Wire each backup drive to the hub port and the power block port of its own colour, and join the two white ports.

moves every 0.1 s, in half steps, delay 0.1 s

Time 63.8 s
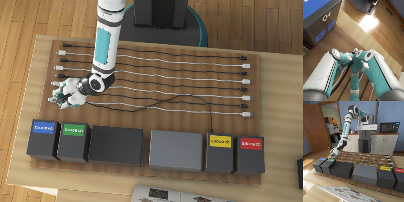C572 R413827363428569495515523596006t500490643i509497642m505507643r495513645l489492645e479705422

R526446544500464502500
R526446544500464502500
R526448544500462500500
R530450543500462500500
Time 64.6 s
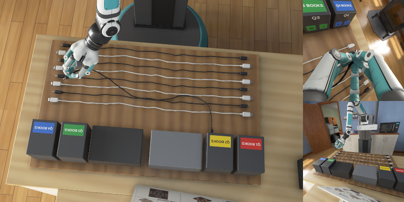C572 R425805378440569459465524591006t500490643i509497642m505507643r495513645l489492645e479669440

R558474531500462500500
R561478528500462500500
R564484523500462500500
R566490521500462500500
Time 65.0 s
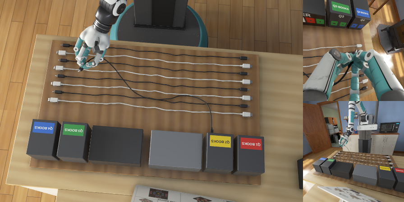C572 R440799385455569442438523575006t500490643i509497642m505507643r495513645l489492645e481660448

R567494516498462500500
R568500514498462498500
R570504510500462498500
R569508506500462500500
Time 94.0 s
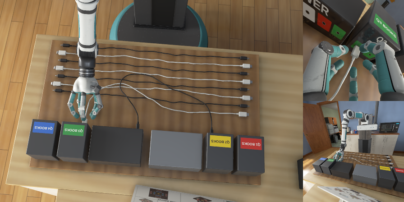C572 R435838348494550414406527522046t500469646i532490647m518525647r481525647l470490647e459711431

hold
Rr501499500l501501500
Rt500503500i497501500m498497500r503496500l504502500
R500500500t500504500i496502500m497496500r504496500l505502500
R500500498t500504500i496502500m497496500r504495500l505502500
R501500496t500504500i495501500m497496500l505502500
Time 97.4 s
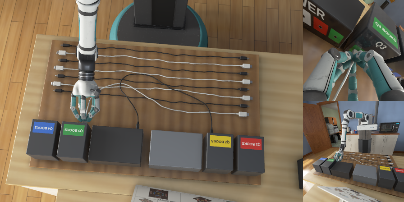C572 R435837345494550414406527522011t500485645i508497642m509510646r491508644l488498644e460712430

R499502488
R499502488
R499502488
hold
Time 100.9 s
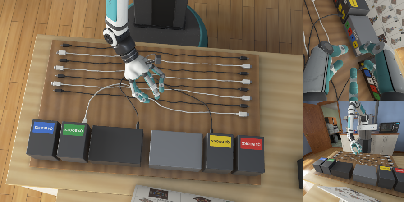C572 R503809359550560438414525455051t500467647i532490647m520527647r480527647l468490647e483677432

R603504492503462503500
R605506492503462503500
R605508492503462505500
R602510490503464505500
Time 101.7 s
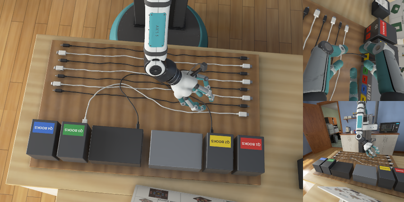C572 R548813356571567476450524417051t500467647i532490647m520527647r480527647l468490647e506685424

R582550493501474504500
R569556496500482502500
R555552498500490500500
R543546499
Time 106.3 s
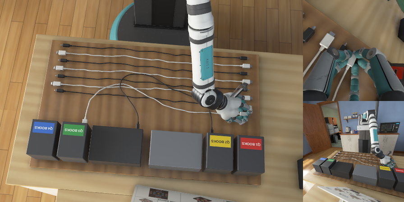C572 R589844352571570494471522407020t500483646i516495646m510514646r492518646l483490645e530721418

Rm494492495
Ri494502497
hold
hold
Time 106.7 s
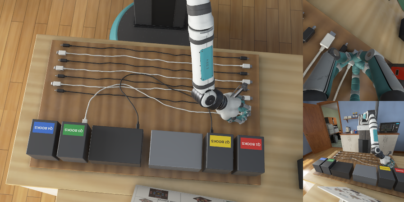C572 R590845352572570494471522407011t500487643i509496642m506509642r496517645l487489644e530722418

Rl508509495
R500500502t500497500i502500500m501501500r498493497l502507498
R500498502t500487503i513496503m508511503r491503501l491503501
R500496502t500481503i521494504m513517504r486509502l483501502
R498496502t500484503i519494504m511516504r485510502l483498502
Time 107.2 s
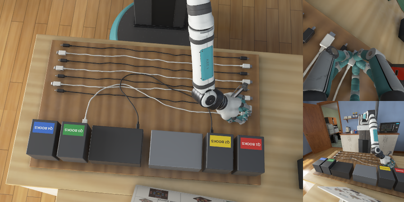C572 R590844352572569494471522407022t500480645i515495644m510514644r493519645l484489645e530722418

Rt500491501i512496502m507510502r487511502l483499502
R497504503r487509502l484500502
R497502505r488509502l485501502
R495490505r488508503l485502503
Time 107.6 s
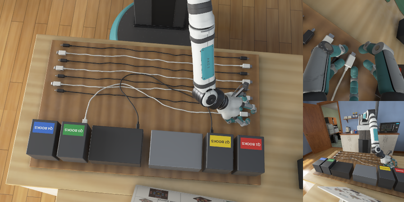C572 R590842352572570494471522407047t500467647i531490647m519526647r484525645l473488645e530720418

R491478504
R480472504r492505502l490501502
R472472504r500500501l500500501
R462478504r505496500l507499500
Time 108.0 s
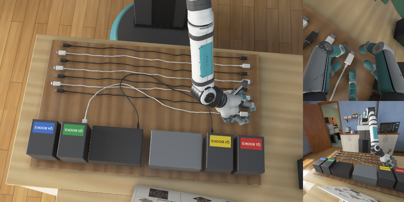C572 R588838353572570494471522407055t500467647i531490647m519527647r473532648l460491647e529716418

R456484503r507495499l508499499
R462488504l506500499
R472492504
R484496503l502500500
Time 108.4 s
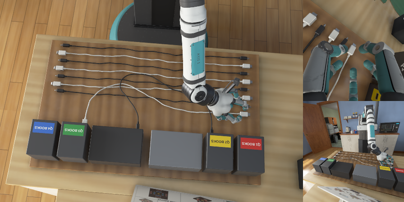C572 R580834353572569494471522407051t500467647i531490647m519527647r480527647l467490647e524711417

hold
hold
hold
R516504501
R536506498
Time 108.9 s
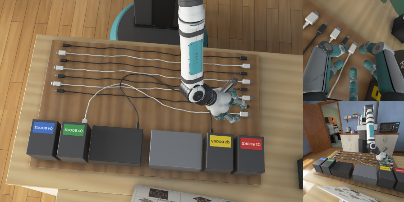C572 R578834353572569494471522407050t500467647i531490647m519527647r480527647l468490647e523710417

R547510498
R545516499
R535528499
R522534499
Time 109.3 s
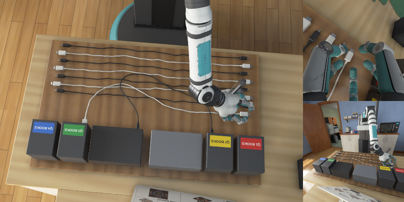C572 R587836352572570495472522407050t500467647i531490647m519527647r480527647l469490647e528713418

R511532502
R506522501
R502512502
hold
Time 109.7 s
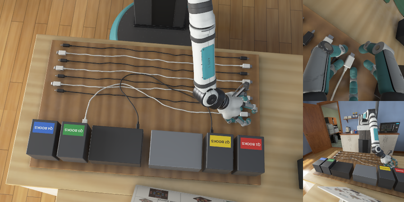C572 R591842352572569494471522407049t500467647i531490647m519527647r482525646l471489646e530720418

Rr497502501l496501501
hold
Rr496503502l494502501
R501502504r495503502
R499500504l493502502
R499502504r495503502
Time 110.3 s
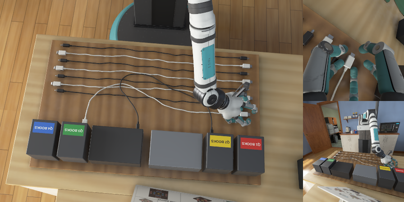C572 R591842352572570494471522407048t500467647i531490647m519527647r483526646l471489646e530720418

R499506504r495503502l494501502
R499508504
R497510505l494501502
hold
R499510504l493501502
Rr494504502l492501502
hold
R499510504t500502500i498501500m499498500r497500501l497501502
R499514504t500506500i495502500m497496500r501496501l503502501
R499518504t500509500i491503500m495493500r504493501l506503501
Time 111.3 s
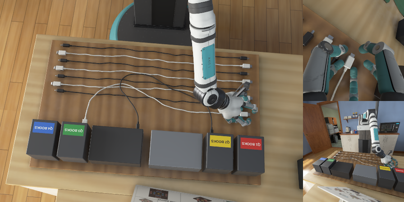C572 R591842352572570494471522407048t500467647i531490647m519526647r482526646l471490646e530720418

R499518506t500511500i490504500m494491500r504491501l508504501
R501514504t500506500i492503500m495493500r500496501
R501512504t500501499i497501498m498498498r498498499l499503499
R501512504t500502496i495501495m497496495r499495496l502505496
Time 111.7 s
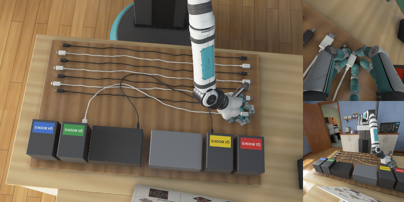C572 R590844352571570494471522407028t500478647i521493647m513518647r491519646l482490646e530721418

Rt500505496i492502494m495493494r501491495l505506495
Rt500505497m496494496
Rm498497498
Ri499501499l502507498
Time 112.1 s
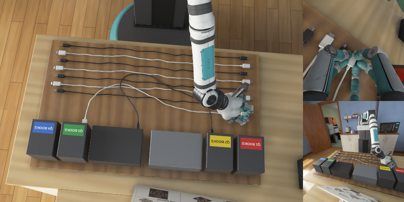C572 R590844352571570494471522407018t500482643i514495642m509512642r494517643l485489643e530722418

Rr498493498
hold
hold
hold
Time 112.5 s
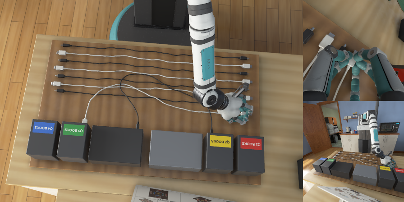C572 R591844352571570494471522407017t500483643i513496641m509512641r495517643l486489642e530722418

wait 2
R501492504
R501476506
R497454507500506500500
R494442511500514500500
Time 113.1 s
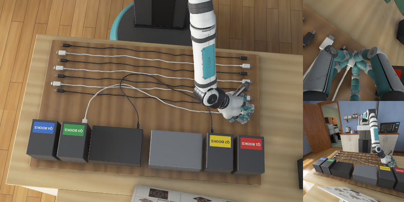C572 R591841353571570494471522407017t500483643i513496641m509512641r494517643l485489643e530719418

R491440516500526500500
R490448521500534502500
R489452525501538504500
R489454525500538502500
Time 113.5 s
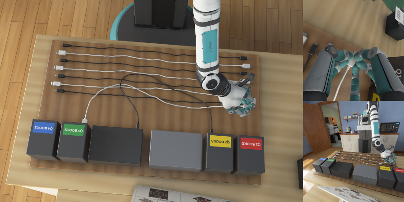C572 R589829355568570479452521415017t500483643i513496641m509512641r494517643l485489643e531702421

R487454525500538502500
R487454525500538502500
R485454528501538504500
R483458526503540503500
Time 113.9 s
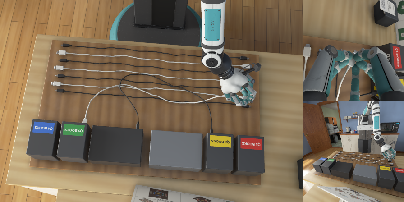C572 R586819360558572462430521432017t500483643i513496641m509512641r494517643l485489643e534686427

R479460527502540502500
R475462526500538502500
R469466525500538502500
R464472524502540502500
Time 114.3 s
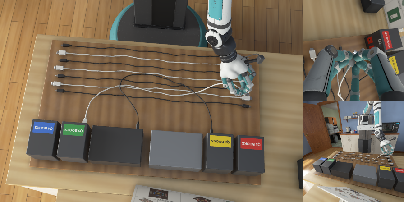C572 R581810365544573448413520455017t500483643i513496641m509512641r494517643l485489643e537673436

R458478523502540502500
R456482522502540502500
R453490520502540502500
R452496516502540502500
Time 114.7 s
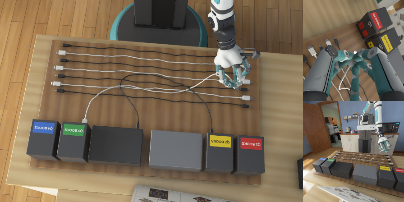C572 R572806370527575439404520482017t500483643i513496641m509512641r494517643l485489643e538666442

R450500515502540502500
R450504513502540502500
R448508507502538502500
R449514501502538502500
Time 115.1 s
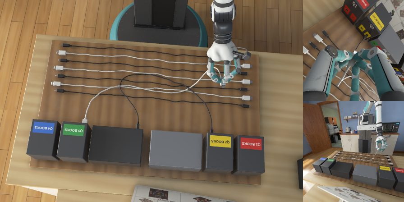C572 R561806372508576435402519511017t500483643i513496641m509512641r494517643l485489643e539664445

R445524489502534502500
R444534475500526500500
R447548452500514500500
R456560436
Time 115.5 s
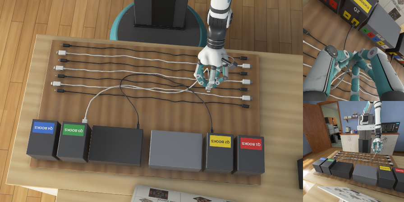C572 R550811369494577436407519532017t500483643i513496641m509512641r494517643l485489643e539667441

R466566426
R475566423
R481562428
R484554436
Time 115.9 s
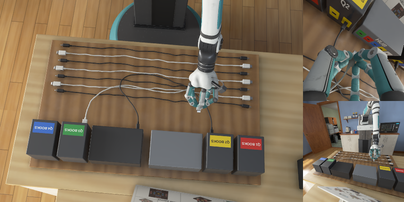C572 R543825352493577437407518533017t500483643i513496641m509512641r494517643l485489643e535681430

R491544449
R493536459
R496526472
R498518480
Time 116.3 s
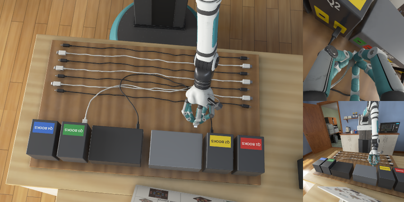C572 R541834341493577437407518533017t500483643i513496641m509512641r494517643l485489643e533694424

hold
hold
R498500502
hold
hold
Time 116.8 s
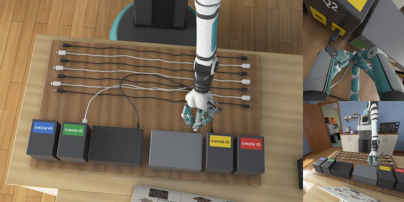C572 R541836340493577437407518532017t500483643i513496641m509512641r494517643l485489643e533697422

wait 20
R498498490499500496500
R498498480498500492500
R498500482
R497500488
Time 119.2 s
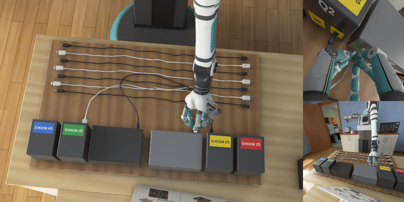C572 R541836337495577436408521532017t500483643i513496641m509512641r494517643l485489643e532697422

R498500492
R499502494
R499502494
hold
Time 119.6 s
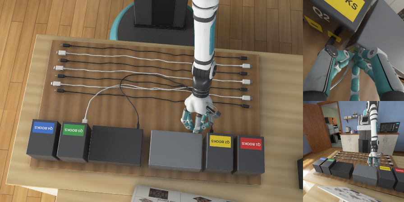C572 R541836335496577436408521532017t500483643i513496641m509512641r494517643l485489643e531699421

R497498497
hold
hold
hold
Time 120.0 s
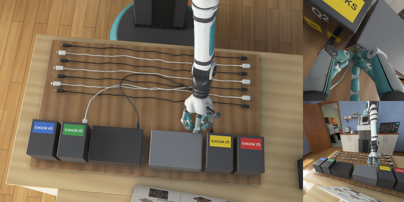C572 R541836335496577436408521532017t500483643i512496640m509512641r494517643l484489643e531699421

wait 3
R499500496t500502499i499500500m498498499r501491496l505508497
R499500494t500507496i492503495m494492494r505485491l512510492
R498500492t500507496i491503495m494492494r505484490l513510491
R497500488
R497500484t500498501i502500501m500499500r500491497l505508497
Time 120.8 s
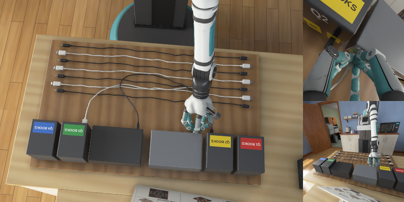C572 R541836334496577436408521532011t500487640i508497638m506509639r495516642l486489642e531699421

R496500482t500491504i510497505m506507504r494499501l496506501
Rt500489505i514496507m508510506r492502503l492504503
R497500484m507508505
Rt500502499i508498504m499498499r501492497l505506497
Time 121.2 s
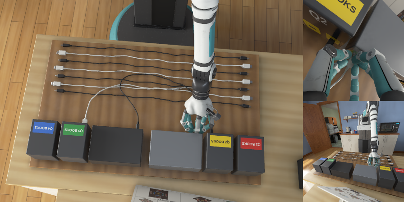C572 R541836333496577436408521532026t500479644i506498638m511516643r490519644l480490644e531700421

Rt500512494i500500499m491487492r508484491l516509491
Rt500514492i498501498m489484489r510481488l519509488
Rt500509495m492489492l517509489
Rt500504498i502500502m496493495r504485492l512511492
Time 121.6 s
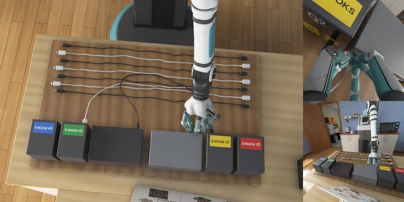C572 R541836332496576436408522532012t500487640i502499634m507510639r496516641l487489641e531700421

Rt500497502i510497507m500500501r498492498l503508498
Rt500491505i517495511m505507505r493500503l494505503
Rt500490505i520494511m507509505r491502504l492504504
Rt500495502i516495508m503505502r495498501l497505501
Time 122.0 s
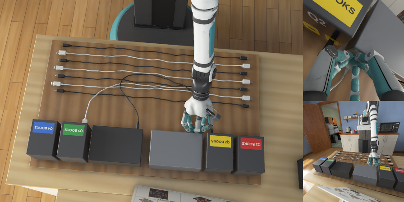C572 R541836333496577436408521532020t500482643i503499636m509513642r493518643l483489643e531700421

Rt500506496i507498503m495494495r503489494l509508494
Rt500514492i500500499m489485489r509482488l518510488
Rt500511494m491487491l517510489
Ri501500501m495492495r506484491l514510491
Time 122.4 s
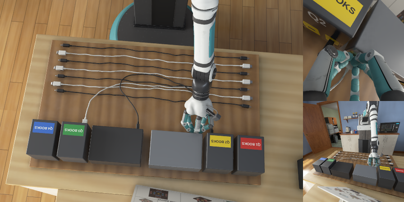C572 R541836332496576436408522532012t500487640i502499634m507510639r495517642l486489642e531700421

Rt500499501i509498506m499498499r499491497l505509497
Rt500493504i516495510m504506504r494498502l496506502
R498502490t500490505i520494511m507509505r491502503l492504503
Rt500493503i517495509m504506503r494499501l496505501
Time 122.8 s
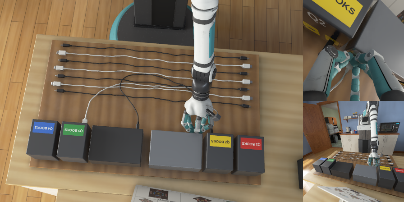C572 R541836333496577436408521532018t500483642i503499635m509512641r494518643l484489643e531700421

Rt500504498i509497505m496495497r502490495l507508495
R495500487t500513493i501499500m489486490r509482489l517510489
hold
Rt500506497m494492494r506484491
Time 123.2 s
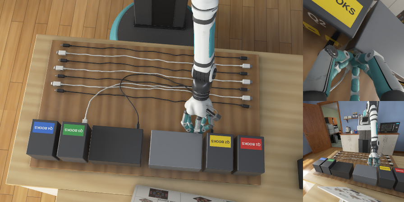C572 R541836332496576435408522532013t500487640i501499633m507510640r495517642l485490642e531700421

Rt500498501i510497507m499499499r499491497l505508497
Rt500492504i518495511m504506504r494498502l497505502
Rt500489505i522493512m507509505r491502503l492504503
Rt500494503i518495511m504505503r494498501l497505501
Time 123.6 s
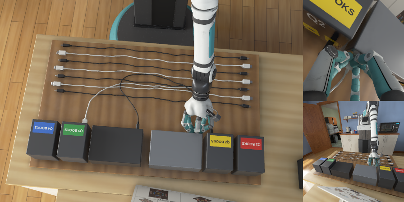C572 R541836332496577436408522532018t500483642i501499634m509512641r494518643l484489643e531700421

Rt500505498i509497506m496495497r502489495l508508495
Rt500513493i502499501m489486490r508482489l518510489
R496500489498500500500t500510494i504499502m491488491r508484490l516509490
R496496493490500502500t500499500i512496506m499499499r501493496l505505496
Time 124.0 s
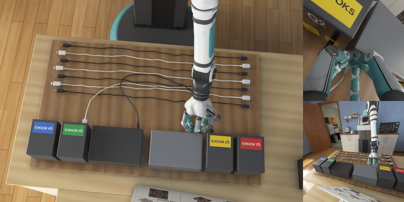C572 R541836332496576435408522532012t500487640i501499633m507510640r495517642l486490642e531700421

R498490498484500501500t500487505i524493512m508510505r492505503l491503503
R498486498480498502500t500483506i528492513m511515507r488510505l485501505
R498486500478498503500i530491513m509514506r488510505l485499505
R500484500478500503500i532490512r489508503l487500503
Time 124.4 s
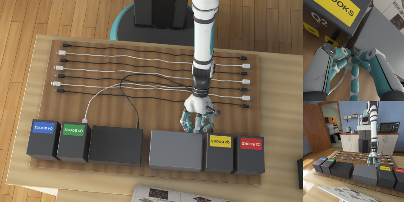C572 R541834333495568427407524528035t500474645i510497638m515519645r488522645l476490645e532701421

R501490504480500502500t500497501i530491510r495502501l495501501
R502492508480500502500i529491509r498499500l499501500
R500494510480500502500i528491507r501498500l502501499
R501496514482500502500i525492506
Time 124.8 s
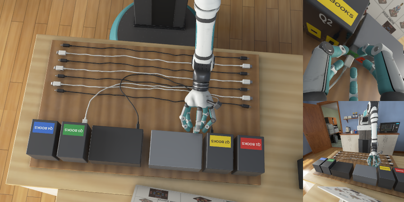C572 R541832335494557418407526525047t500469646i528491645m518525647r481526647l469490647e534702421

R500504520486500501500i510496502
R502516526i489503498l501500500
R501524522i484505497
R500528518i487504497
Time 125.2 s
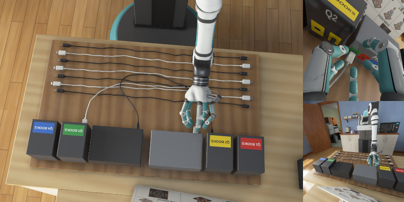C572 R541834338493550414406527523046t500469647i540487649m518525647r482525647l470491646e536705421

R499526515
R500518508i497501499
R499510504
R498504502
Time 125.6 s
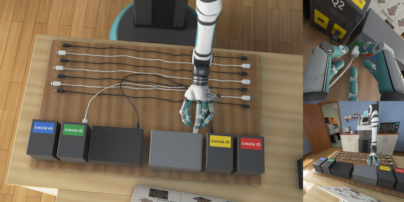C572 R542838341493550414406527523046t500469647i530490647m518525647r482525647l471490646e537709421

R498502500
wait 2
Rt500503500i497501500m499497500r502497500l502501500
R500498500t500505500i495502500m497496500r503496500l504501500
R500498498t500505500m497496500r503495500l504501500
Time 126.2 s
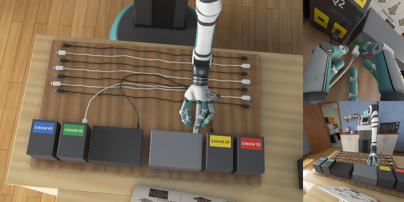C572 R541839341493550414406527523046t500469647i530490647m518525647r482525647l471490646e537710421

R499498496t500505500i495502500m497496500r503495500l505501500
R498498492t500502500i498501500m499499500r501498500l502501500
R498498490t500505498i493502497m495494497r505494497l507503497
R498498490t500501500i499500500m499498500r501499500l501501500
